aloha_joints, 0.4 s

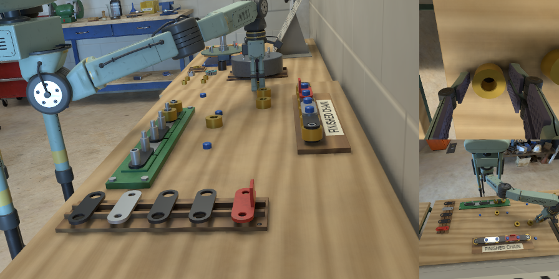R joints -19 105 -95 54 -75 95 67, 680 481 22, 0 0 -100, 11 -99 0, 56. Torso joints 581. Base. Camera 933 -1031 380, -26 90 -33, 96 25 -9
[-0.332, 1.829, -1.652, 0.947, -1.313, 1.654, 1.168, 0.46, 0.581, 0.000, 0.000, 0.000]

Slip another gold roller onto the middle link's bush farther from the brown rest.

[-0.333, 1.828, -1.652, 0.946, -1.313, 1.654, 1.168, 0.26, 0.581, 0.000, 0.000, 0.000]
